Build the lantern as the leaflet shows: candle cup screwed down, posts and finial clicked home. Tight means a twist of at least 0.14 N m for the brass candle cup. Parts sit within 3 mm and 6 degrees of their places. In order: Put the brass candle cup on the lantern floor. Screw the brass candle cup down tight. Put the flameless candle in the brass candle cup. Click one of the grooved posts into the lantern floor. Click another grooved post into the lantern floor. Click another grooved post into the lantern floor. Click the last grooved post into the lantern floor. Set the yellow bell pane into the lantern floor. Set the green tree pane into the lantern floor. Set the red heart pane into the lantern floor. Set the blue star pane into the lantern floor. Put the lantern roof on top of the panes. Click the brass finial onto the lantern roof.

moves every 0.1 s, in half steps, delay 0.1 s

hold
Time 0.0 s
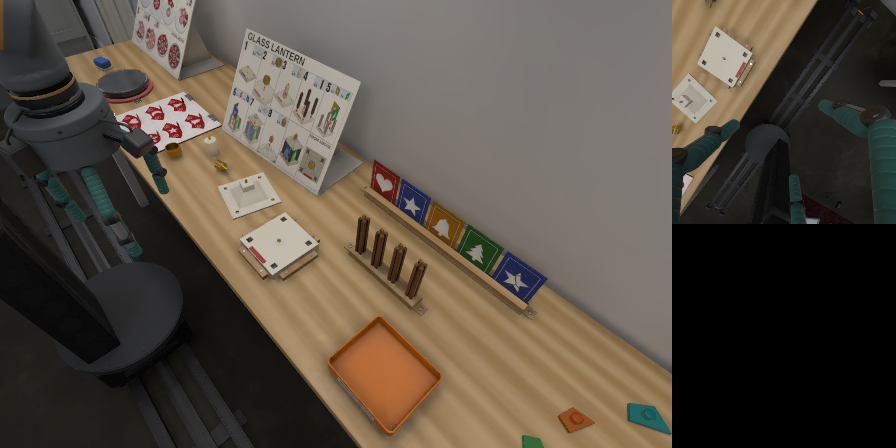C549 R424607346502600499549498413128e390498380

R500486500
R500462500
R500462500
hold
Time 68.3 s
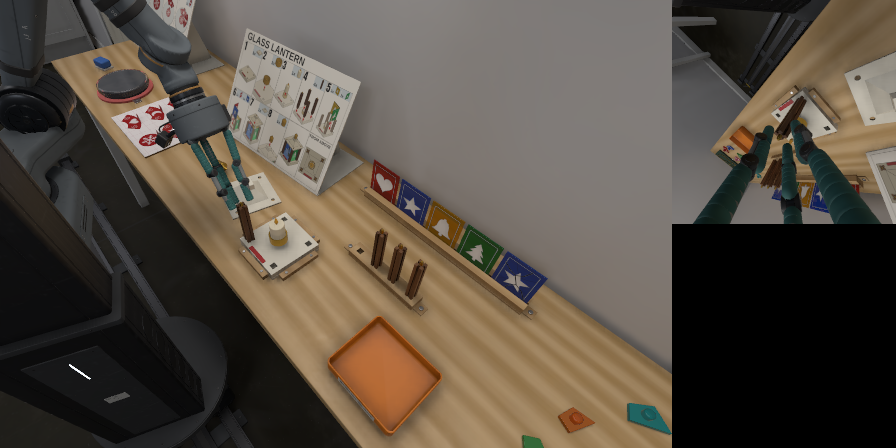C549 R453634388537582457447557563034e392529412

R572448487
R591468481500498500500
R598484479
R599494477
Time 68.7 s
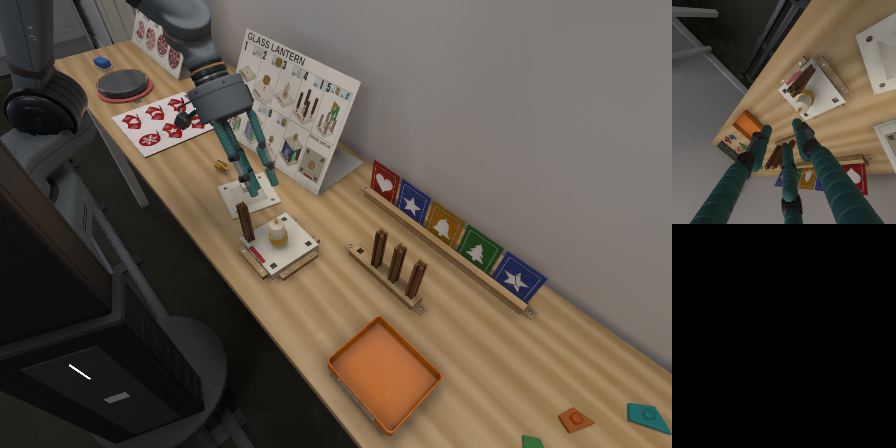C549 R469624385537582457446557563038e394527409

R601498478
R601500478499498497500
R601500478
R601500478
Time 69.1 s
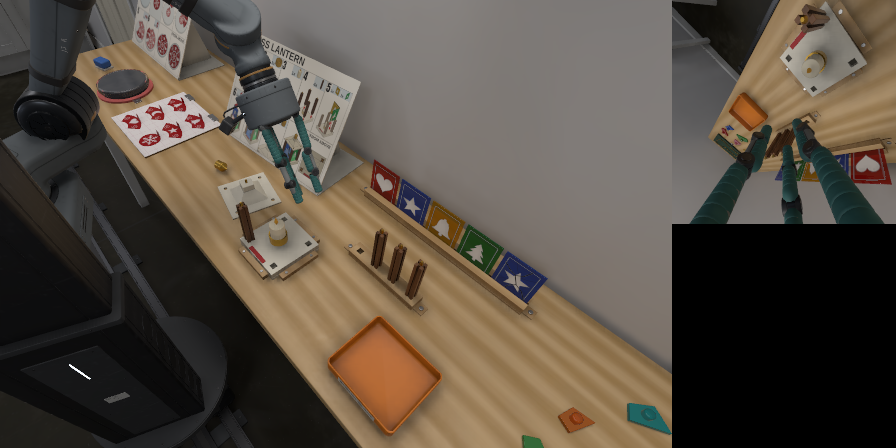C549 R491624381536582456446557562038e412532406

R599506477
R596516479499498496500
R589538482
R573554485
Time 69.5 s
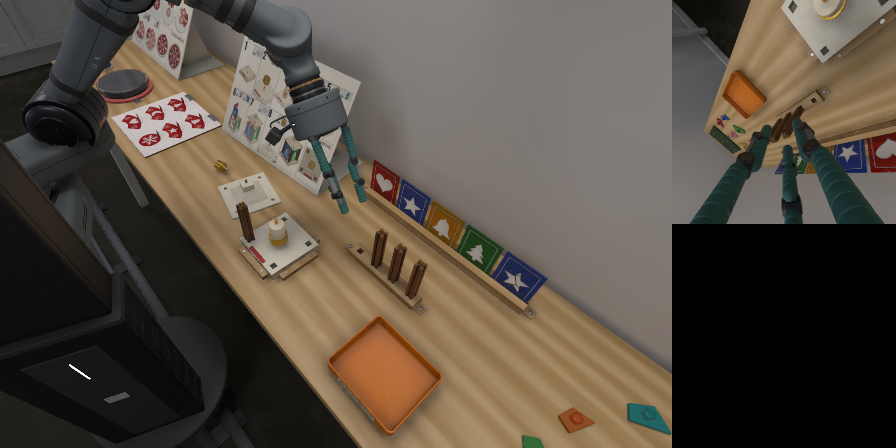C549 R512626377537582456446557562038e430541403

R548546489
R525526496
R509510499
R504504499
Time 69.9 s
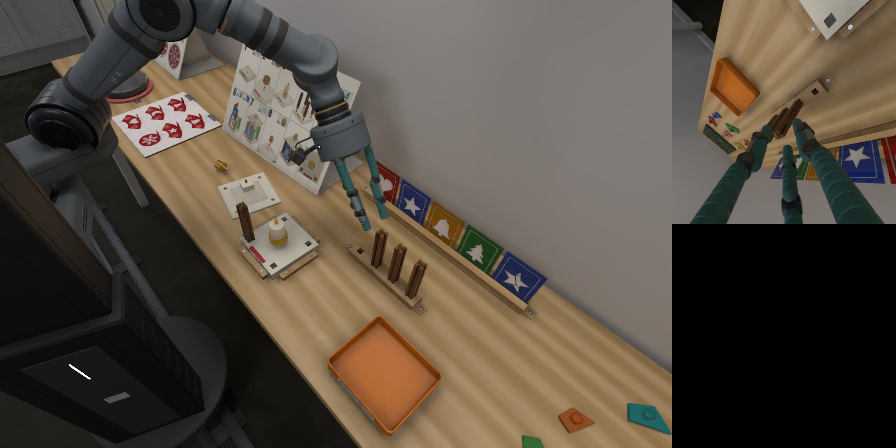C549 R521635375538582456446558562038e441549401

R503502499500498500500
hold
hold
hold
R509514493
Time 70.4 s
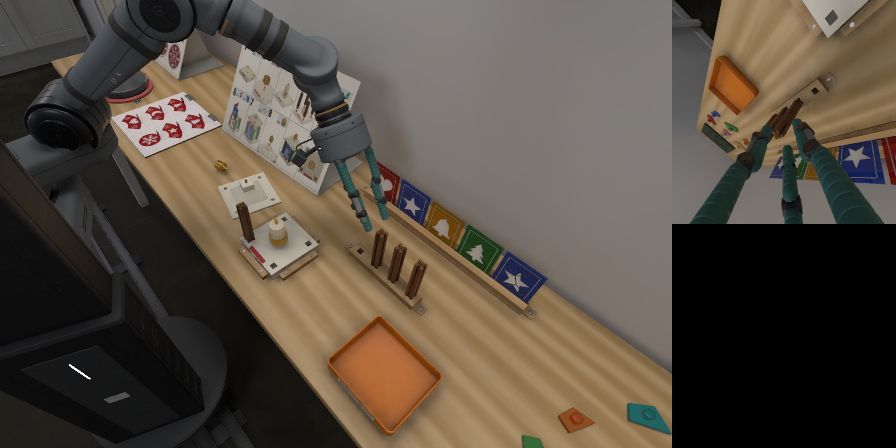C549 R522635375538582457446558561038e441550401

R518528485500498500500
R521536482
R517536483
R511528487
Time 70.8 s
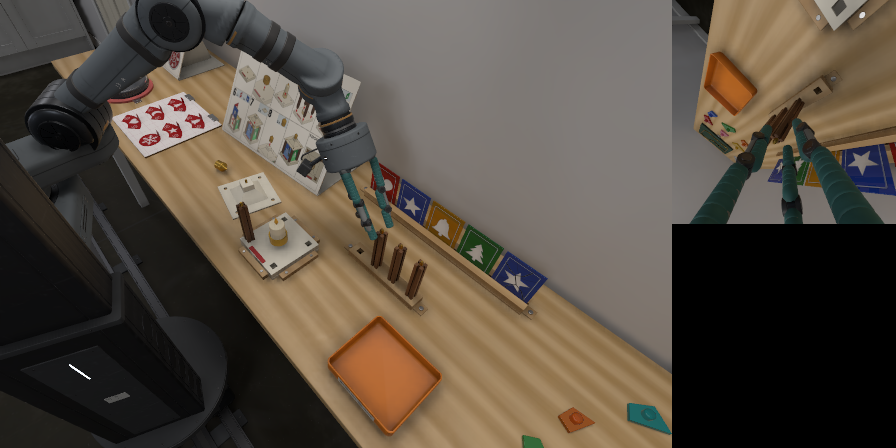C549 R525640372538582457445558561038e444553399

R505516491501500498462
R503508497
R500504500
hold
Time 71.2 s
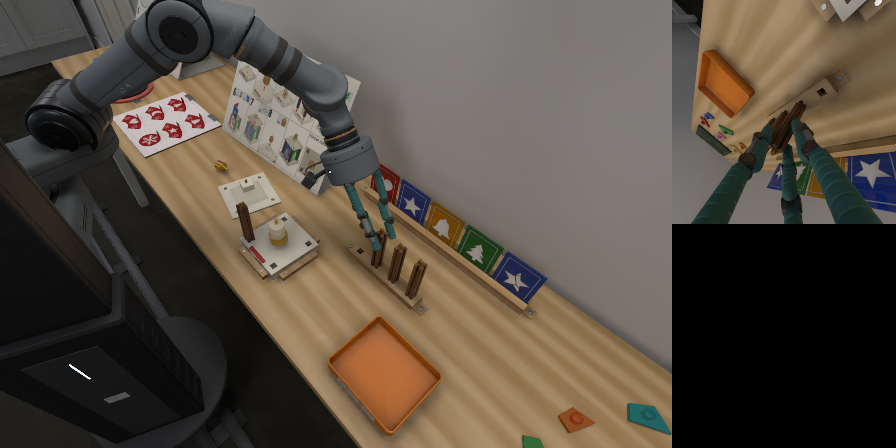C549 R526644370539582457446558561032e447556398

R500500500
hold
hold
hold
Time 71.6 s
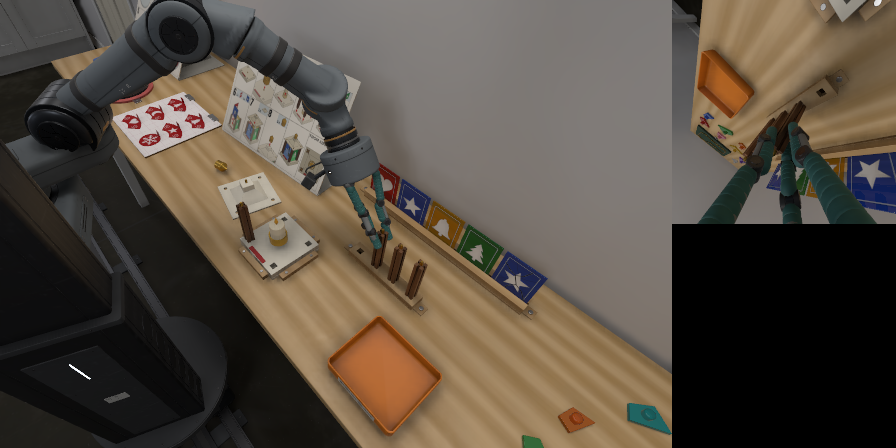C549 R526645370539582457446558561022e447556398

hold
R492476506
R478456514
R452464530
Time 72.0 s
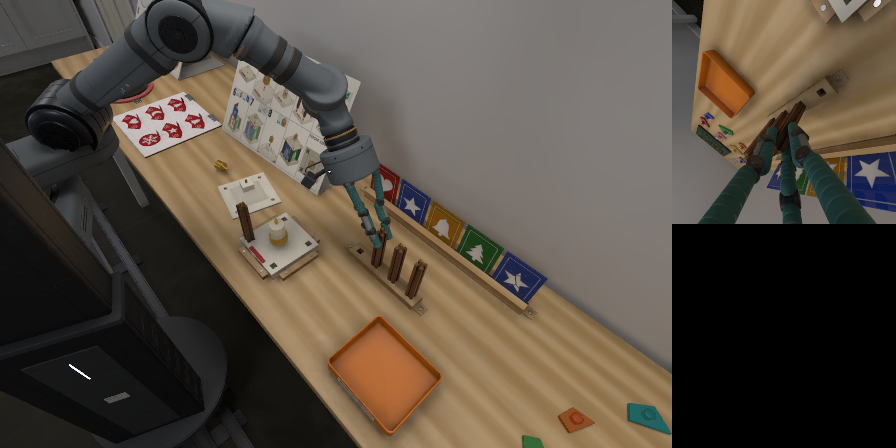C549 R526643370539581457446558561021e445555398

R429482541
R420492546
R420494548499504502500
R420494546
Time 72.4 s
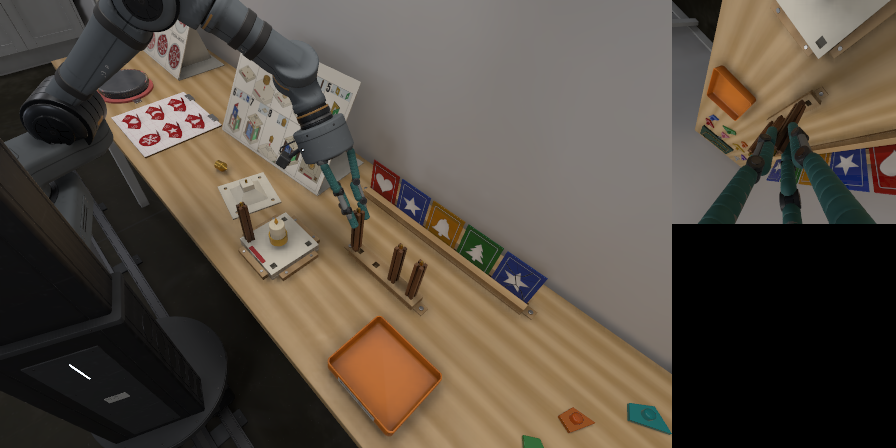C549 R512637379540581458446558561021e433546404

R420494546
R418494546
R418492548499502502500
R420492546499504502500
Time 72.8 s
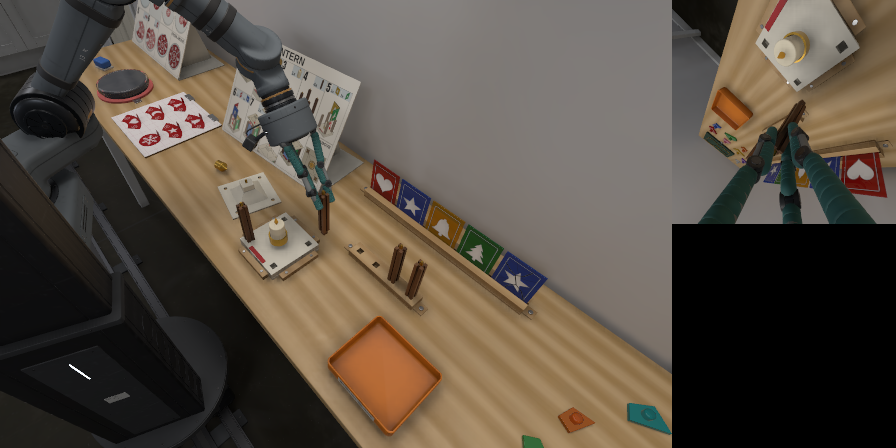C549 R495636389539581457447558561021e420540411

R422494547
R428500543
R437506535
R463512521
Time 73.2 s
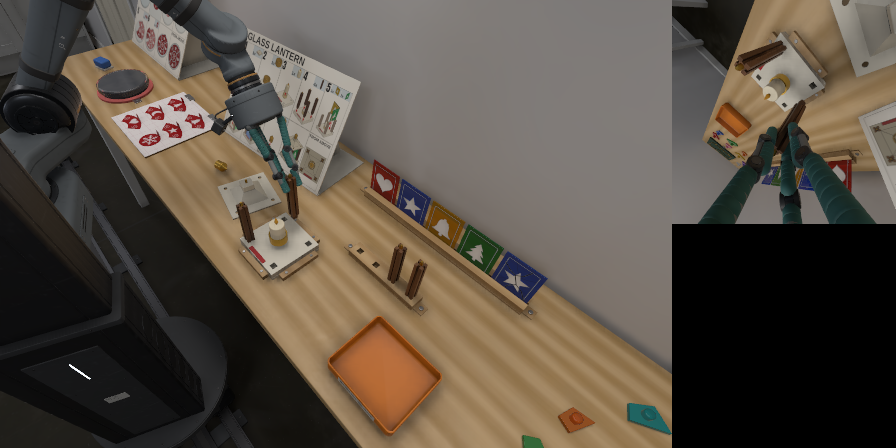C549 R477634399539581457447558562021e407536417

R488514509
R502512501
R503506499
R500502500
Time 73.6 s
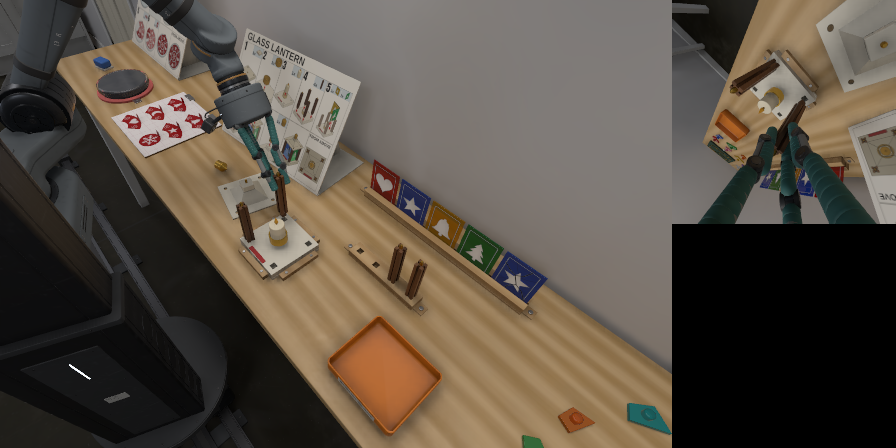C549 R473637402538582456447558562021e405536419

R500502500
R500502500
hold
hold
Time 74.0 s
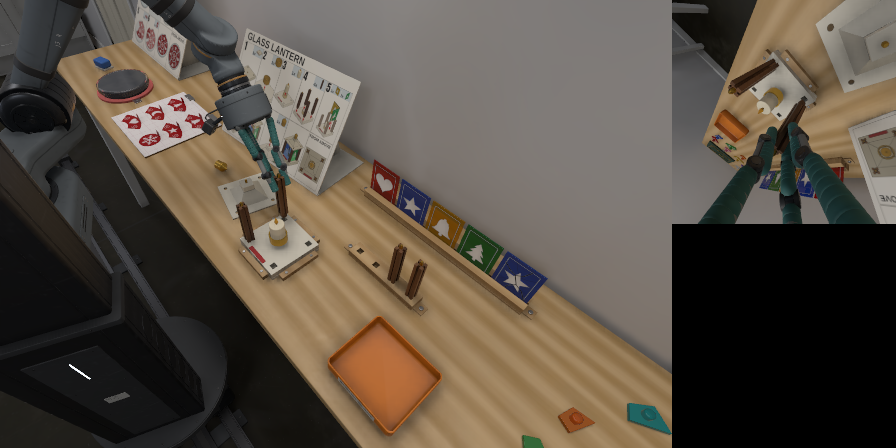C549 R473638402538582457447558562021e405537419

R498508499502502501500
R497516501
R500518500
R500516500
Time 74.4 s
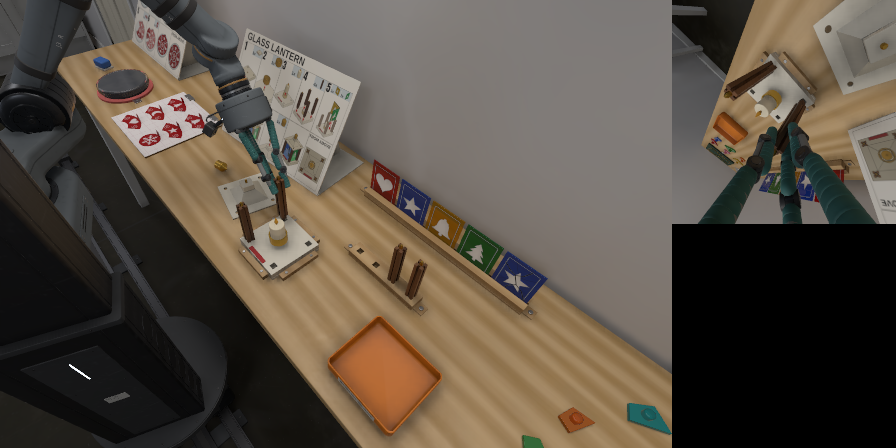C549 R472640402537582457448557563021e406537420

R500516500
R499518502
R497520501
R498518499
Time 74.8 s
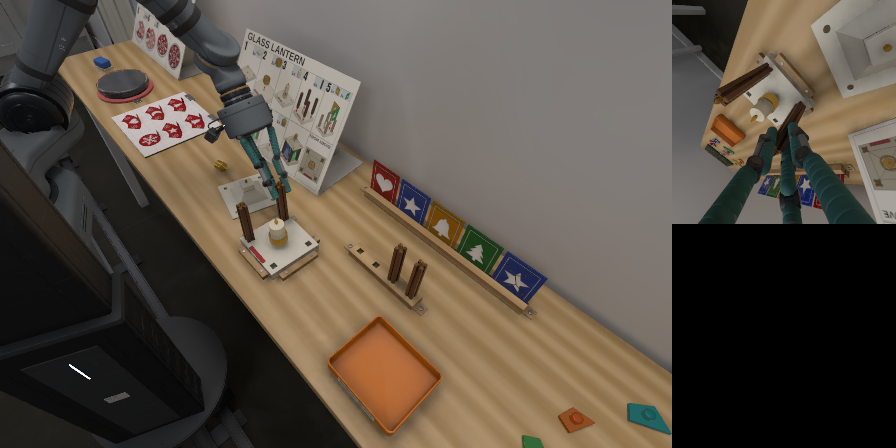C549 R473643402538582457448558563021e408539421

R498518499
hold
hold
R500508500
R500500500
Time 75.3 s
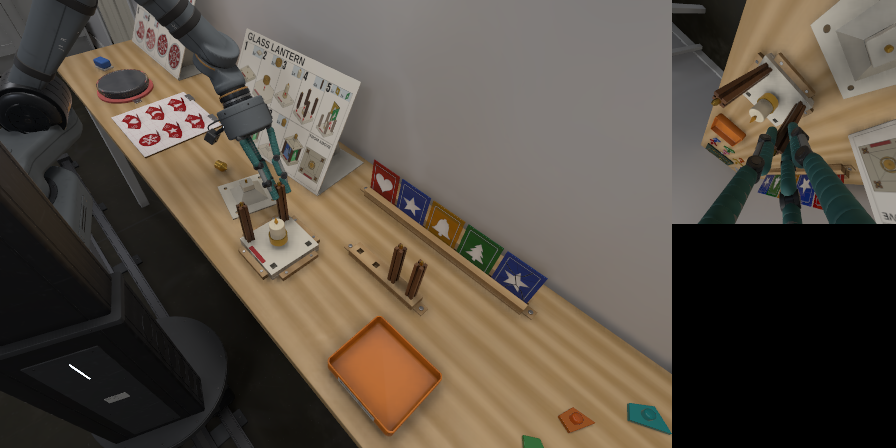C549 R473644402539581456448558563021e408540421

R498498499
hold
hold
hold
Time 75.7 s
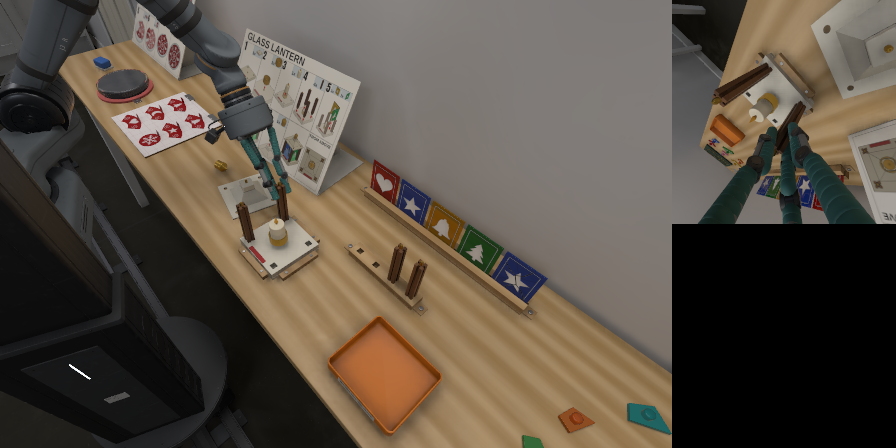C549 R473644402538582457447557563021e408540421

R498500499500502500510
hold
hold
hold
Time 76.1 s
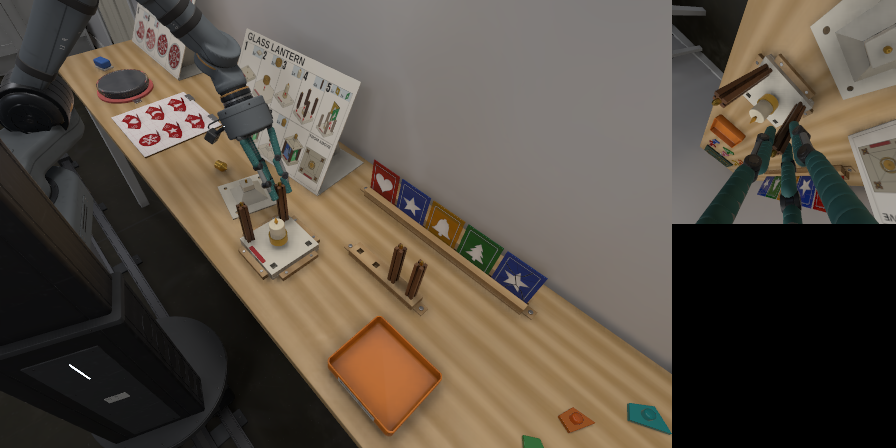C549 R472644402537582457448557563030e408540421

hold
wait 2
R495464509
R491428514500500500507
R506414502
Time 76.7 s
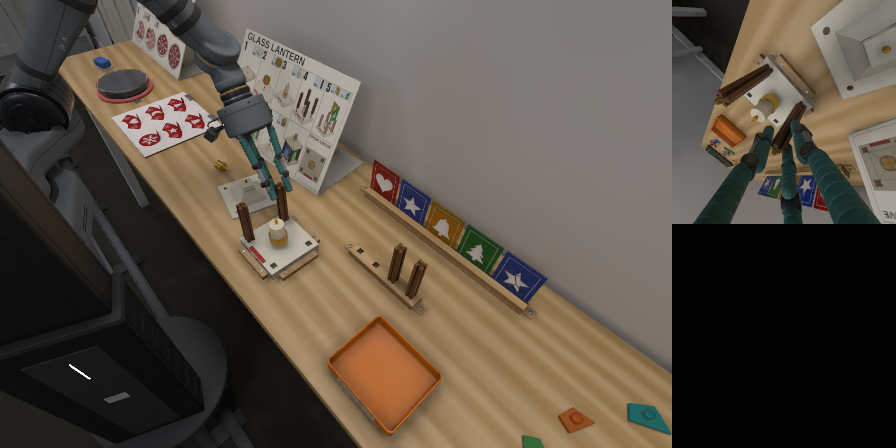C549 R472641402537582456448557563031e406538420

R532416481500498500500
R559436464
R577458450
R586478443
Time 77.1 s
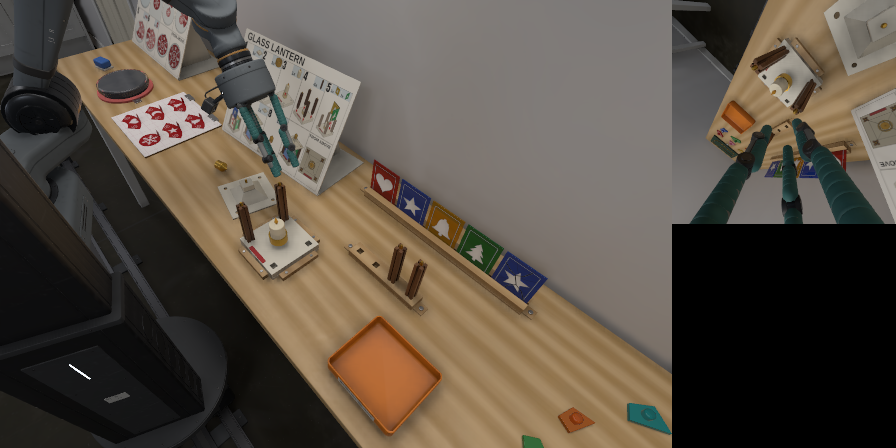C549 R478623399538582457447557563038e403532415

R588492442
R588498442499498497500
R590500442
R591500441
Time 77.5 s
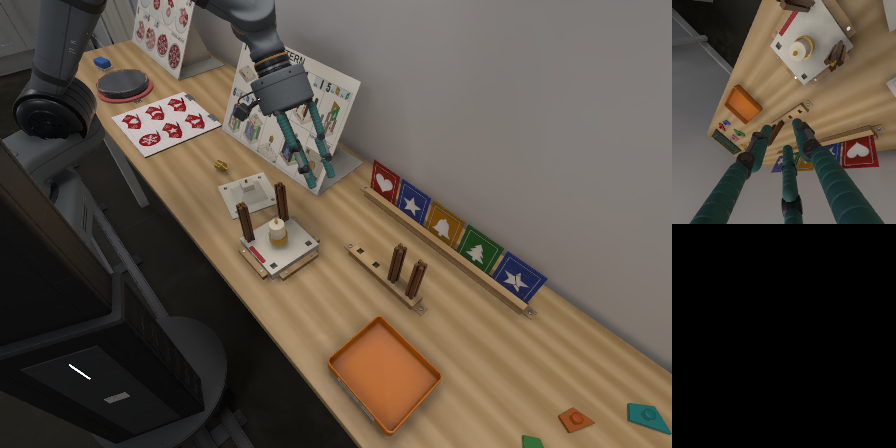C549 R497620387537582457447557563038e417536409

R589502440
R588512442499498497500
R583526444
R572550453
